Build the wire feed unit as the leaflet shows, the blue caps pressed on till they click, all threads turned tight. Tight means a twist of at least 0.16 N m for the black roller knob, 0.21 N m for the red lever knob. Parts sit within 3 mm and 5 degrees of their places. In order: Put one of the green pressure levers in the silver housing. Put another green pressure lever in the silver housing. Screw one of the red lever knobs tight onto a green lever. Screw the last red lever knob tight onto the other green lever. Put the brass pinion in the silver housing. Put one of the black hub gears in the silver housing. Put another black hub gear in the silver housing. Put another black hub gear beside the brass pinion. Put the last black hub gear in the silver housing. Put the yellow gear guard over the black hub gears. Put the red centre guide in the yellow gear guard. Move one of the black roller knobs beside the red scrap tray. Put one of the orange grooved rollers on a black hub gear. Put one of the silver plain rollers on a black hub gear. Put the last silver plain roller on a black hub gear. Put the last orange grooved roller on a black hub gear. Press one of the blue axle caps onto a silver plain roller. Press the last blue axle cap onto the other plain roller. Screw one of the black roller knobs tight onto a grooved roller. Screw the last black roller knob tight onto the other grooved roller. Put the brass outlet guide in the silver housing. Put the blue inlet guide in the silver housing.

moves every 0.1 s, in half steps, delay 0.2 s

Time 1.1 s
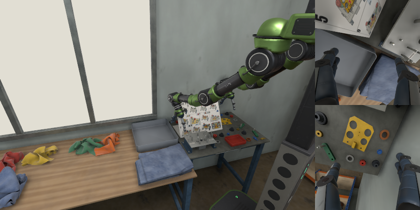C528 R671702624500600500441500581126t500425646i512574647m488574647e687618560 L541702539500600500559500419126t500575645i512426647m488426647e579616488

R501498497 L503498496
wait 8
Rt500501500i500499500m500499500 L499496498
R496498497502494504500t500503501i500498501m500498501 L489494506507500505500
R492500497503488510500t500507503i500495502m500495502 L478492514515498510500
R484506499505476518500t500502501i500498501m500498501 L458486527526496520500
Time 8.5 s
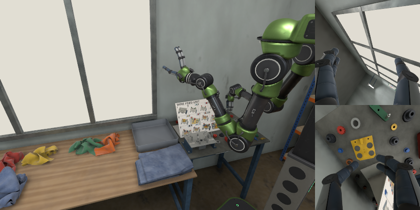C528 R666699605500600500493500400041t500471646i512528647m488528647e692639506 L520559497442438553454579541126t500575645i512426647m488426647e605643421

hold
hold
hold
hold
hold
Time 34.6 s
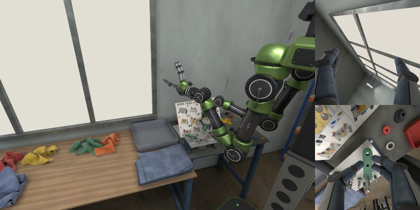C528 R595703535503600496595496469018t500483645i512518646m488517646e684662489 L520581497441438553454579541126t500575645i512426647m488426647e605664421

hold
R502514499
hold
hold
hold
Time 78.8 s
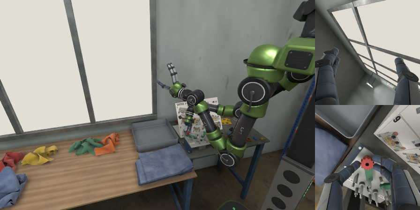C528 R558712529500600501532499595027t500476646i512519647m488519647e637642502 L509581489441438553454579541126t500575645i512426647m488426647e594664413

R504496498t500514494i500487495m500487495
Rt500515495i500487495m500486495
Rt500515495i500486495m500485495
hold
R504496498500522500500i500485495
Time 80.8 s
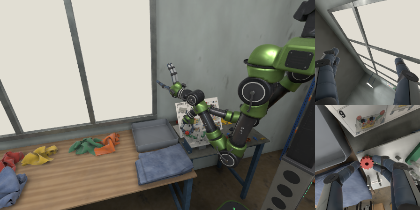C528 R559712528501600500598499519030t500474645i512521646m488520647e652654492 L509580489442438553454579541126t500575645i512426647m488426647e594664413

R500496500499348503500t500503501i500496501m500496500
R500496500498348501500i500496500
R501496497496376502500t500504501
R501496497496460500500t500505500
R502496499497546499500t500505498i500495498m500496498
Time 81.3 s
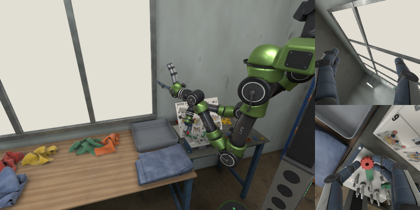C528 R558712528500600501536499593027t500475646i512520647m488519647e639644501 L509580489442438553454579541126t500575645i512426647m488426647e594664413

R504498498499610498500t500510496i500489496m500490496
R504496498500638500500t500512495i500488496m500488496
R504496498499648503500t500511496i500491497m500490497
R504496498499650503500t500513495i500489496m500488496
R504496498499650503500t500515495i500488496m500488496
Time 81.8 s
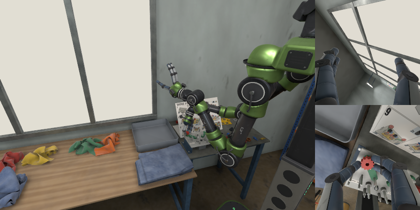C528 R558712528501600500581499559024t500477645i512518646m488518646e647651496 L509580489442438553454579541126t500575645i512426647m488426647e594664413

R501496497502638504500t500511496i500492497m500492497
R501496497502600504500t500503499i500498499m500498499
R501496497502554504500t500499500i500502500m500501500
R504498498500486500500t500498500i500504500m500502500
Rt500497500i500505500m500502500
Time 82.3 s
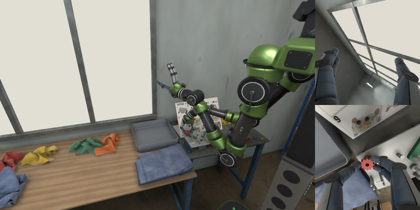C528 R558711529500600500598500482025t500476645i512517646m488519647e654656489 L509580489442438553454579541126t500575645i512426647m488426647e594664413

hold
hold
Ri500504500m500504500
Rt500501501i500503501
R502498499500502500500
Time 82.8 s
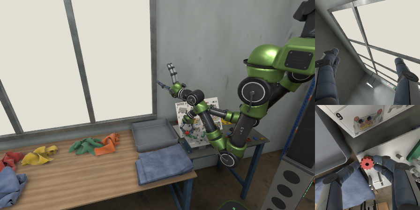C528 R558711528501600500600499495032t500473645i512522646m488522647e654655490 L509581489442438553454579541126t500575645i512426647m488426647e594664413

R501498497501492502500
R501498497500456500500i500501500
R502500499500414500500
R503498501500382500500
R501498502499368503500
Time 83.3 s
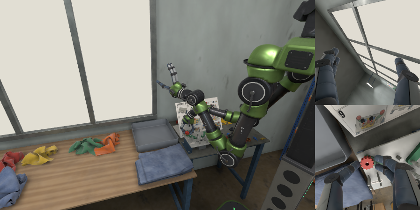C528 R558712528501600500599499513034t500474646i512525647m488525647e652654491 L509580489442438553454579541126t500575645i512426647m488426647e594664413

R500498500496364502500
R500496500496364502500
R499496498496364502500
R499494498498374501500t500506500i500495500m500495500
R501494497498410501500
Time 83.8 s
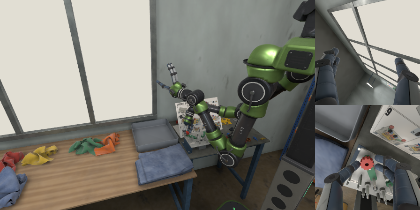C528 R558712529501600501551499586034t500474646i512525647m488525647e641646500 L509581489442438553454579541126t500575645i512426647m488426647e594664413

Rt500501500i500495500m500495500
Rt500503499i500499500m500499500
R504498500t500510496i500496498m500495498
Rt500515495i500492497m500492497
Rt500509497i500495498m500495498
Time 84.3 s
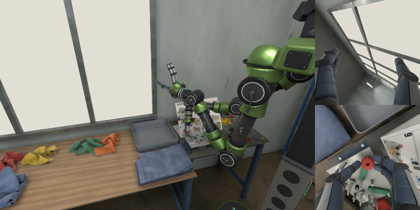C528 R558711528500600500514500599026t500478646i512520646m488521647e635640503 L509581489442438553454579541126t500575645i512426647m488426647e594664413

R503498501500500500500t500510497i500494498m500494498
Rt500511496i500493498m500493498
Rt500513495i500492497m500491497
Rt500515495i500490497m500490497
Rt500516494i500489496m500489496
Rt500517494m500488496
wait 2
R503496501500510500500t500520492i500487496m500486495
R503496501500524500500i500486496m500485495
R503496501500538500500
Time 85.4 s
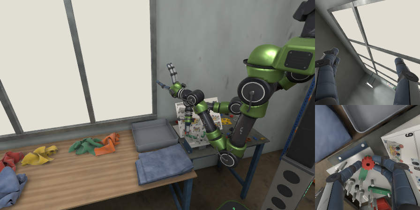C528 R558712528500600500514500599023t500479645i512519646m488520646e634639504 L509581489442438553454579541126t500575645i512426647m488426647e594664413

R504496503500546500500i500486495
R505496502500550500500
R504496500501552502500
R504496500501548502500
R504496500500538500500
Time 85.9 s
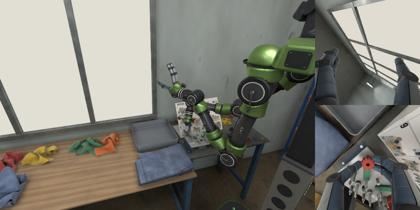C528 R558712528501600500541500591022t500480645i512518646m488519646e639644501 L509581489442438553454579541126t500575645i512426647m488426647e594664413

R506496499500528500500
R504498500500492500500
hold
hold
hold
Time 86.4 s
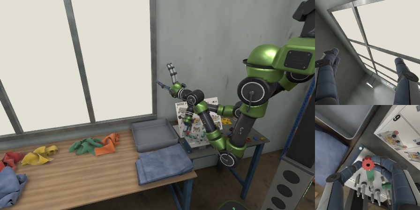C528 R558712528500600500549500587022t500480645i512517646m488520646e641645500 L509581489442438553454579541126t500575645i512426647m488426647e594664413

hold
Rt500511496i500493498m500491497
Rt500501500i500499500m500499500
Rt500499500i500501500m500501500
R504496498t500498500i500503500m500503500
R504488498t500497500i500504500m500504500
R504478498t500497500m500504500
R502468499
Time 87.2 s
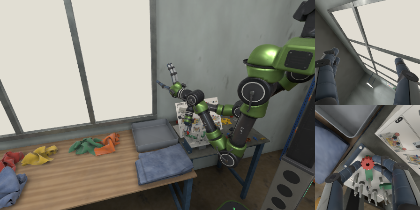C528 R558711528501600500548500588028t500476645i512521646m488522646e641645501 L509580489442438553454579541126t500575645i512426647m488426647e594664413

R502466499i500503500
R502474499t500499500i500503500m500501500
Rt500499500m500501500
Ri500502500
hold
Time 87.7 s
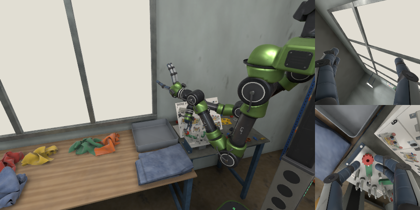C528 R558706528500600500548500588034t500474645i512525646m488525646e641646500 L509580489442438553454579541126t500575645i512426647m488426647e594664413

hold
R513482502500502500500
R531468507500506500500
R572462517501518502500
R615466526500528500500
R649472535500536500500
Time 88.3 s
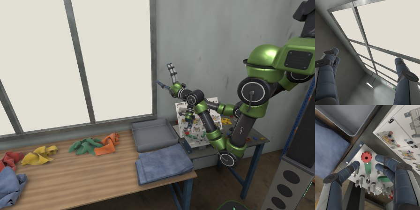C528 R561702529500600500550500586036t500473645i512526646m488526646e645648500 L508581489442438553454579541126t500575645i512426647m488426647e594664413

R667478539500542500500
R674484540500544500500
R674486540500544500500
R673488545499544498500
R669488551499544498500
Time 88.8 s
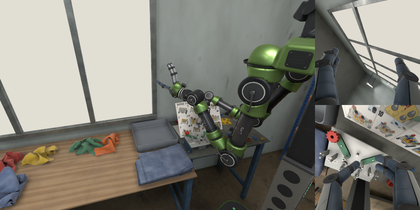C528 R592698536499600500572500570036t500473645i512526646m488526646e669660491 L509580489442438553454579541126t500575645i512426647m488426647e594664413

R666492562499546498500
R662494573499546498500
R656498587501548497500
R647502599501548497500
R637506611501548497500
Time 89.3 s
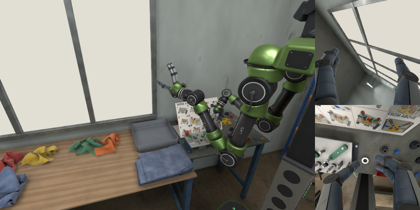C528 R625697548499600499590501545036t500473645i512526646m488526646e683663484 L509580489442438553454579541126t500575645i512426647m488426647e594664413

R628508623501548497500
R617512633502546499500
R608514642502546499500
R599516649502544499500
R592518653502544499500
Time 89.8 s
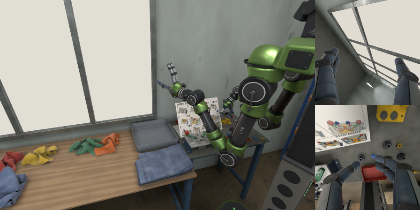C528 R650698571499600499599501514036t500473645i512526646m488526646e686662491 L509580489442438553454579541126t500575645i512426647m488426647e594664413

R584518657502544499500
R583520658502544499500
R580522657502542499500
R578528649504540498500
R564546622504534498500
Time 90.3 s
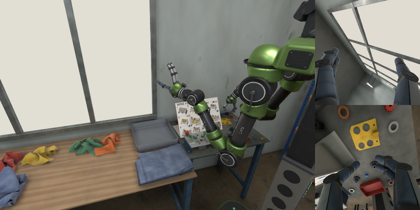C528 R666702598499600499599501487036t500473645i512526646m488526646e688657508 L509580489442438553454579541126t500575645i512426647m488426647e594664413

R547564590504526498500
R528576553
R516574526502508499500
R507560510
R503544501
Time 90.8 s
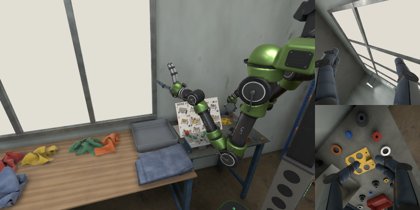C528 R677715618499600499595500468036t500473645i512526646m488526646e692646527 L509580490442438553454579541126t500575645i512426647m488426647e594664413

R499526498
R499512498
hold
hold
hold
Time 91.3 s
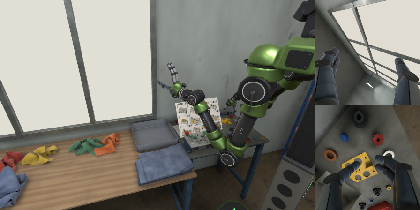C528 R677721619500600500595500467036t500473645i512526646m488526646e692645529 L509580490442438553454579541126t500575645i512426647m488426647e594664413

hold
hold
hold
R498496496
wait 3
B500499500
B500491500
B500478500
B500467500
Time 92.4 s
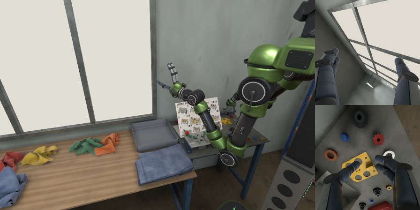C528 R677721619500600500595500467036t500473645i512526646m488526646e693645529 L509580490442438553454579541126t500575645i512426647m488426647e595664414

B500465500
B500474500
hold
hold
hold
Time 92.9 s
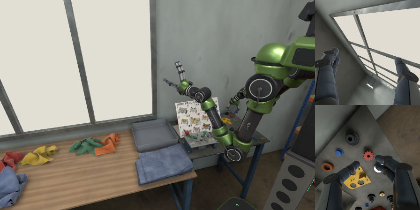C528 R690722629499600499595501467036t500473645i512526646m488526646e704645537 L523580500442438553454579541126t500575645i512426647m488426647e606664422

hold
hold
R512506505
hold
hold
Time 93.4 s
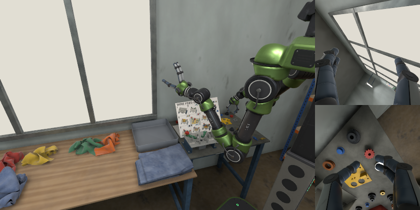C528 R687720626500600500595500468036t500473645i512526646m488526646e703645537 L519581497441438553454579541126t500575645i512426647m488426647e605664421

hold
hold
hold
hold
hold
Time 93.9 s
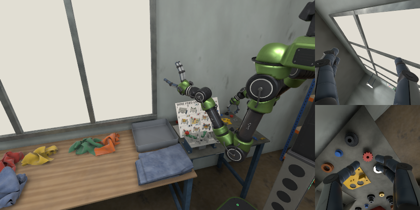C528 R688721627500600500595500468036t500473645i512526646m488526646e703645537 L520580497442438553454579541126t500575645i512426647m488426647e605664422

hold
hold
hold
hold
hold
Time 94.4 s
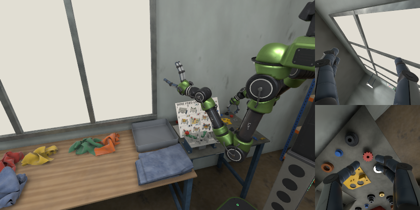C528 R689721627499600500595500467036t500473645i512526646m488526646e703645537 L521580498442438553454579541126t500575645i512426647m488426647e605664422

R500520496
R500540496
R500554496
R501548497
R500538496
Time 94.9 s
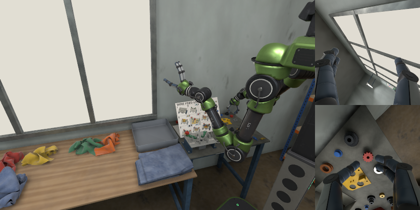C528 R688724627499600500595500467036t500473645i512526646m488526646e703644539 L520580498442438553454579541126t500575645i512426647m488426647e605664422

R500524496t500504500i500497500m500496500
R499512498502502499500t500505500i500491500
Rt500505500i500496500m500496500
Rt500505500i500496500m500496500
R500498496500500500500t500499500i500501500m500496500
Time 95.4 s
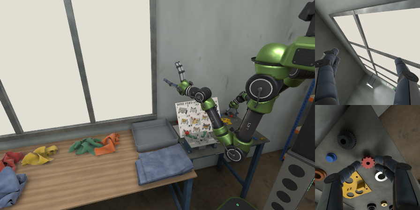C528 R688731627500600500594500467028t500477645i512521646m488523646e703642541 L520580498442438553454579541126t500575645i512426647m488426647e605664422

Rt500499500m500496500
Rt500503499i500498500m500499500
R501498497t500509498i500495499m500497499
Rm500498499
Rt500508498i500495499m500496499
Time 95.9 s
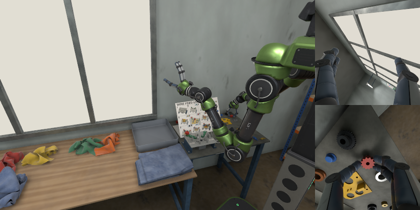C528 R688731627500600500594500467026t500478645i512521647m488520647e703642541 L520580498442438553454579541126t500575645i512426647m488426647e605664422

Ri500494498m500495498
R500490496500498500500i500493498m500494498
R499476494
R491458482500494500500
R479442459500490500500
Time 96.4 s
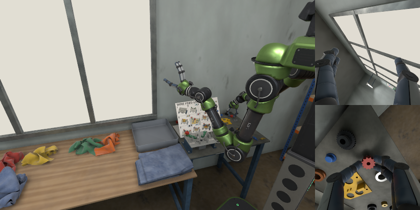C528 R688731627500600500595500467024t500480645i512521647m488520646e703643540 L520580498442438553454579541126t500575645i512426647m488426647e605664422

R461432430500480500500
R446428397500472500500t500508497i500493498
R434428374499466498500t500509497i500492498m500493498
R428430362499462498500t500510496i500491497
R423430357499462498500t500509497
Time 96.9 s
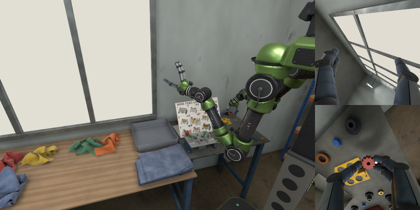C528 R682719616500600500598500478024t500480645i512521647m488520646e700654524 L521580498442438553454579541126t500575645i512426647m488426647e605664422

R422432356499460498500
R418436356498458501500m500492497
R412440359498456501500
R405446362498456501500
R395454365497454499500
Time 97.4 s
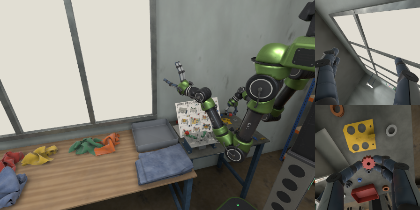C528 R666706589501600501600499505023t500480645i512521646m488520646e697661503 L520580498442438553454579541126t500575645i512426647m488426647e605664422

R387464370497454499500
R379472376497452499500
R370484385498452501500
R361494394498450501500
R354506403498450501500
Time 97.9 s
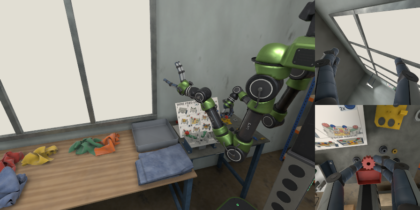C528 R644698565502600501594498535023t500480645i512521646m488520646e694663494 L520580498442438553454579541126t500575645i512426647m488426647e605664422

R349512410500450500500
R349518414500450500500
R352520420498452501500
R371524430498458501500
R396528444499466503500
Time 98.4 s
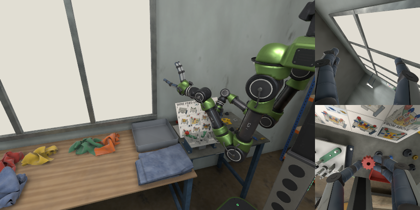C528 R615700547502600502577497564023t500480645i512521646m488520646e684661497 L520580498441438553454579541126t500575645i512426647m488426647e605664422

R429532460499478503500
R461532477499486503500
R483526489
hold
hold
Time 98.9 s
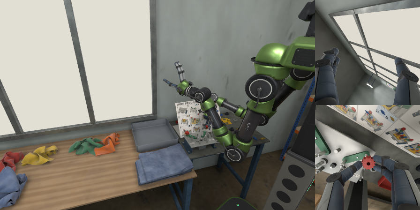C528 R597706539502600502563498577023t500480645i512521646m488520646e676659500 L520581497441438553454579541126t500575645i512426647m488426647e605664422

hold
hold
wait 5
R504500500
hold
hold
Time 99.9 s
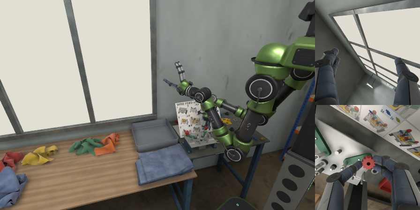C528 R597707539501600501563498578023t500480645i512521646m488520646e676659500 L520580497442438553454579541126t500575645i512426647m488426647e605664422

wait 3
R503500501
R503502501
R503504501
R502508499
R502510499
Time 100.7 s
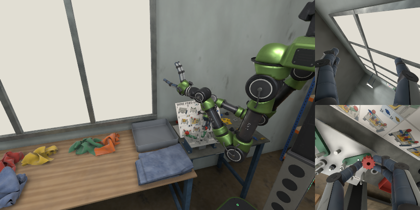C528 R597708539501600501563498578023t500480645i512521646m488520646e676659500 L520580497442438553454579541126t500575645i512426647m488426647e605664422

R502510499
R502510499
R503508501501524502500
R503506501499568503500
R504502503499610503500
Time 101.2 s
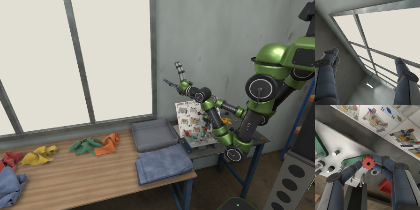C528 R597710539501600501564498577023t500480645i512521646m488520646e676659499 L520580497442438553454579541126t500575645i512426647m488426647e605664422

R504500503499636503500
R504500500500644504500
R504500500502648504500m500494498
R502498499502624504500t500505499i500496499m500497500
R502500499502582504500t500501500i500501500m500501500
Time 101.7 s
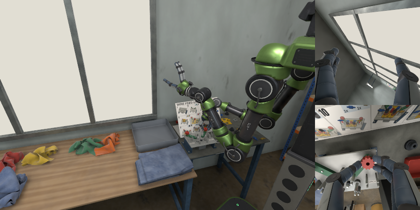C528 R597711539501600500600499503023t500479645i512519646m488518645e685662491 L520581497441438553454579541126t500575645i512426647m488426647e605664422

R504500498501518502500t500499500i500502500m500502500
R504500500500448500500t500498500i500503500m500503500
R504500500500394500500t500498500i500503500m500503500
R502500499500364500500
R500500500499352503500t500500499
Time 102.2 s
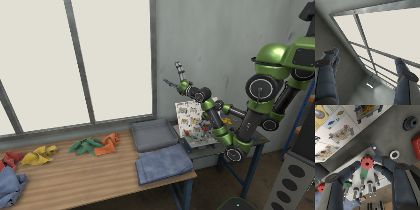C528 R598711539501600500600499493030t500475646i512522646m488521646e686663490 L520580497442438553454579541126t500575645i512426647m488426647e605664422

R497496499499350503500
R500496500499350503500t500501500i500496501m500497501
R500496500498350501500t500499501
R500496500498374501500i500496500m500496500
R499496498497418499500t500502500i500499500m500499500
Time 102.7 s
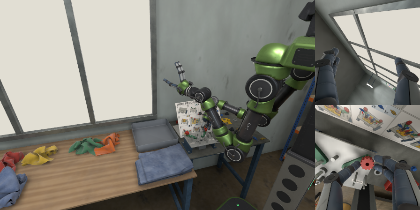C528 R598711539500600501559499581030t500475645i512521647m488521647e676659500 L520580497442438553454579541126t500575645i512426647m488426647e605664422

R501496497497460499500t500508498i500496499m500496499
Rt500512497i500493498m500493498
Rt500509497
R502498499t500508497i500492497m500492497
R502498499500508500500t500510497i500490497m500491497
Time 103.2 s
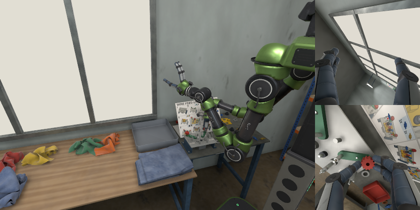C528 R597711539500600500526500597024t500479645i512520647m488519646e671656504 L520580497442438553454579541126t500575645i512426647m488426647e605664422

R502498499500546500500t500513496i500488496m500489496
R502498499500590500500i500488496m500488496
R502498499500624500500
R502498499501642502500t500511496i500491497m500491497
R502498499501648502500t500512496i500490497m500490497
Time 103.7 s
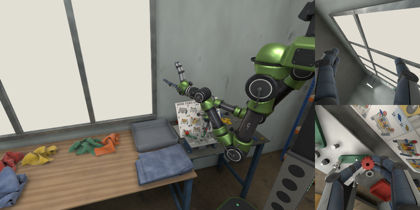C528 R597711539501600500559499581023t500479645i512518646m488518646e676659500 L520580497442438553454579541126t500575645i512426647m488426647e605664422

R504498498501650502500t500514495i500489496m500489496
R504498498501650502500t500515495i500488496m500488496
R502498499502642504500t500512496i500490497m500490497
R501496497502604504500t500504499i500497499m500497499
R501496497502554504500t500499500i500501500m500501500
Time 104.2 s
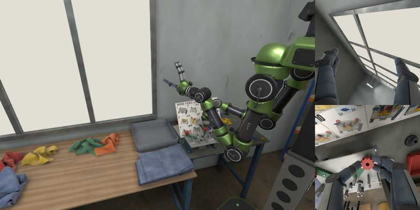C528 R597711539502600499600498493023t500478645i512518646m488518646e686663491 L520581497441438553454579541126t500575645i512426647m488426647e605664422

R504498498503480501500t500498500i500503500m500503500
R504498498502418499500t500497500i500504500m500504500
R502500499502376499500
R500498500501356502500
R500498500499352503500
